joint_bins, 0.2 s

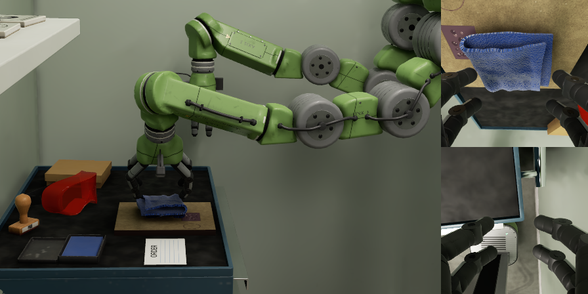R joints 0 18 80 13 122 145 -149, 593 -193 116, -1 0 -100, 3 -100 0, 41, tips 18 -28 146, 18 28 146, -18 28 147, -18 -28 146. L joints 12 36 35 36 158 138 -49, 656 199 73, 5 -48 -88, 99 11 0, 78, tips 19 47 146, 18 -47 146, -18 -45 146, -18 45 146. Torso joints 769. Camera 483 1643 518, 3 -97 -24, -100 -4 2

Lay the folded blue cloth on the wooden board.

128 128 128 128 128 128 128 82 128 128 128 128 128 128 128 128 128 128 128 128 134 130 128 126 129 131 122 151 128 128 128 128 128 128 128 128 128 128 128 128 128
